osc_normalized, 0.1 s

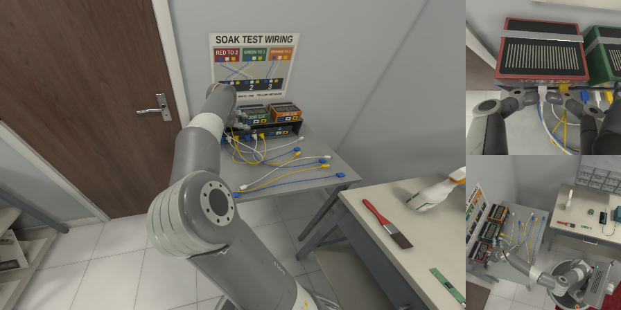R 675 443 140, 59 22 -77, 42 -91 6, 10, tips 0 -19 157, 30 126 155, 0 14 160, -30 127 154. Base. Head 17 41. Camera 35 206 559, 71 20 -67, 28 -96 1

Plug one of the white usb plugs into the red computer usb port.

[0.001, 0.001, -0.003, 0.000, 0.000, 0.000, 1.00, 0.000, 0.000, 0.000, 0.000, 0.000, 0.000, 0.000, 0.000, 0.000, 0.000, 0.000, 0.000, 0.000, 0.000, 0.000, 0.000, 0.000]
